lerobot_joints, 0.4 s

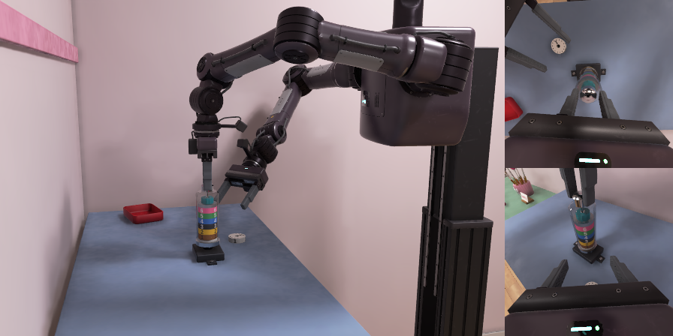R joints 82 64 -124 117 2 -9 -109, 484 -108 120, 52 63 -58, 77 -64 0, 80. L joints 103 -1 -113 65 -74 21 156, 550 -19 191, 0 0 -100, 0 100 0, 39. Torso joints 797. Base. Camera 577 1167 452, -12 -98 -18, -99 12 1
{"right_j1.pos": 82.4, "right_j2.pos": 64.4, "right_j3.pos": -123.9, "right_j4.pos": 117.4, "right_j5.pos": 1.8, "right_j6.pos": -9.4, "right_j7.pos": -109.0, "right_grip.pos": 73, "left_j1.pos": 103.0, "left_j2.pos": -0.5, "left_j3.pos": -113.0, "left_j4.pos": 65.1, "left_j5.pos": -74.1, "left_j6.pos": 21.2, "left_j7.pos": 155.9, "left_grip.pos": 35, "t1.pos": 796.9, "forward.pos": 0.0, "left.pos": 0.0, "turn_left.pos": 0.0}

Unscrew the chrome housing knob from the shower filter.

{"right_j1.pos": 82.4, "right_j2.pos": 64.3, "right_j3.pos": -123.9, "right_j4.pos": 117.2, "right_j5.pos": 1.8, "right_j6.pos": -9.2, "right_j7.pos": -108.9, "right_grip.pos": 73, "left_j1.pos": 103.4, "left_j2.pos": -0.9, "left_j3.pos": -113.4, "left_j4.pos": 64.8, "left_j5.pos": -74.0, "left_j6.pos": 21.9, "left_j7.pos": 153.7, "left_grip.pos": 41, "t1.pos": 796.9, "forward.pos": 0.0, "left.pos": 0.0, "turn_left.pos": 0.0}
